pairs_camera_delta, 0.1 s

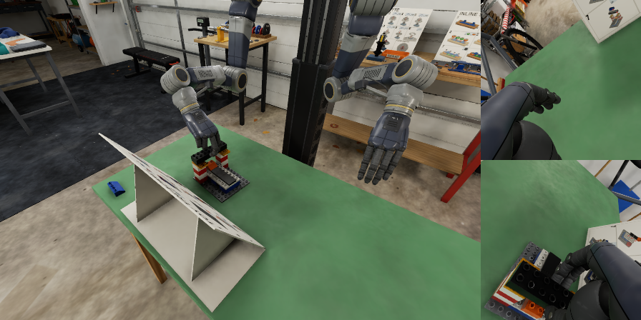R -102 -35 755, 1 77 64, 70 45 -56, 26, tips 15 25 124, 24 66 125, 7 66 125, -10 42 56, -22 42 51. L 341 10 605, 2 77 63, 56 -53 63, 96, tips 15 12 123, 21 -106 124, 4 -106 125, -13 -107 122, -28 -104 102. Base. Camera 563, -2 -77 -63

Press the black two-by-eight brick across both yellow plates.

R: position x=+1 y=+3 z=+2 rotation rx=+0.1 ry=+0.0 rz=+0.0 grip=-15 thumb thumb_x=+4 thumb_y=+34 thumb_z=-13 index index_x=-3 index_y=-17 index_z=-6 middle middle_x=-1 middle_y=-16 middle_z=-7 ring ring_x=+0 ring_y=+1 ring_z=+0 little little_x=+0 little_y=+0 little_z=+0 | L: position x=+0 y=+0 z=+0 | base forward=+0 left=+0 turn_left=+0.0
